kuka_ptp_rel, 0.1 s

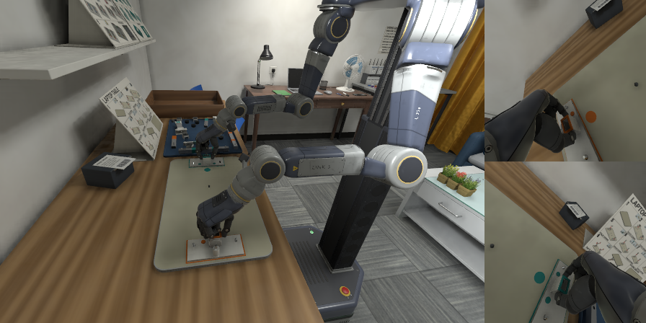R joints -2 17 -13 73 -10 -54 19, 555 -127 848, 1 -5 -100, 100 -1 1, 17, tips 16 23 124, 15 66 125, 6 45 63, -10 43 56, -22 42 51. L joints 53 24 -59 75 15 -50 5, 551 279 850, 1 4 -100, -100 0 -1, 18, tips 15 -22 124, 16 -65 125, 6 -46 62, -10 -43 56, -22 -42 51. Torso joints 709. Base. Camera 571 674 1298, -18 -84 -51, -98 17 5

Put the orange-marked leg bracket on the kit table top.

R: GRIP(19.9)
R: SET_thumb({thumb_x -0.1, thumb_y -1.6, thumb_z 0.0})
R: SET_index({index_x 0.1, index_y 1.5, index_z 0.0})
L: PTP_REL {A1 0.01, A2 0.03, A3 0.01, A4 -0.10, A5 0.07, A6 0.08, A7 -0.07}
L: GRIP(21.3)
L: SET_thumb({thumb_x 0.3, thumb_y 1.5, thumb_z 0.0})
L: SET_index({index_x 0.3, index_y -1.6, index_z 0.1})
